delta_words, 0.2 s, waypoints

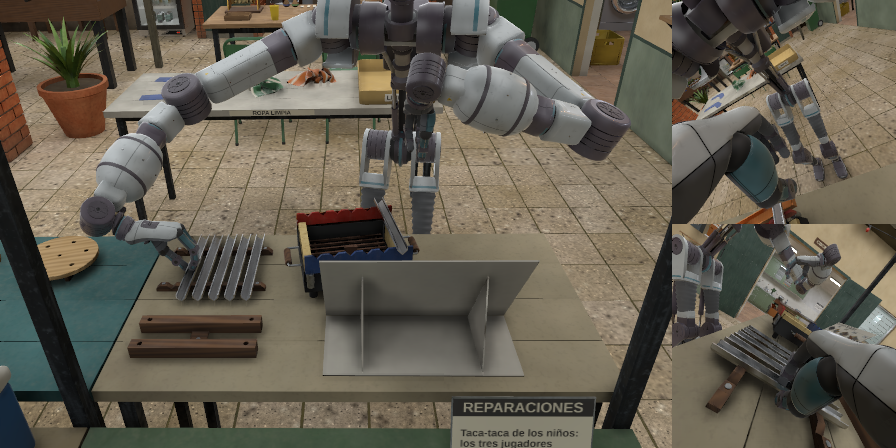R -416 864 1240, 41 91 -2, 91 -41 -2, 6, tips 22 48 153, 29 74 155, 6 74 155. L 205 605 1374, 2 100 0, 12 -1 -99, 35, tips 21 -30 153, 30 -86 155, 5 -86 155. Base. Camera 892, -1 52 86, 100 2 0

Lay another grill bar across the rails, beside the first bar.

R right 0 tipaway 0 close 6t501510497i500493498m500496498 L up 1 tipaway 0 close 1t500501500i500500500m500500500 B500500500
